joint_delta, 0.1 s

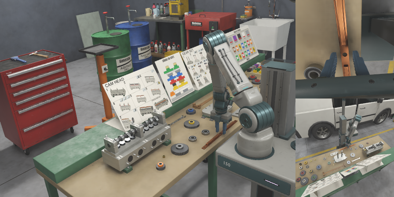R joints 106 40 -23 129 49 20 -173, -163 -309 21, 1 0 -100, -5 100 0, 32. Torso joints 568. Base. Camera 1139 510 906, -62 -67 -40, -70 71 -9

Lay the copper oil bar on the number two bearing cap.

R530506532498489481502500 B500500500
